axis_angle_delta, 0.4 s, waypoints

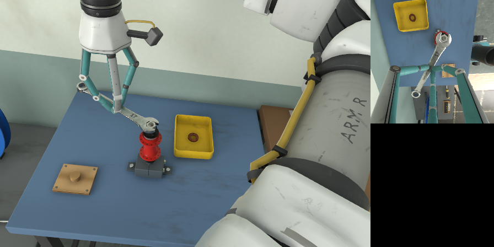R 496 -73 165, 1 -1 -100, -82 57 -1, 5, tips 0 -16 196, 4 3 199, -2 4 199. Camera 86 -187 554, 70 -6 -71, 2 -99 11

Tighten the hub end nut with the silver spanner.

position: 1.6 -1.0 0.0; rotation: -0.01 -0.03 -1.00 10.1; gripper: 4.5; thumb: 0.0 2.5 -1.0; index: -3.8 -2.3 -2.4; middle: 3.7 -2.3 -2.4
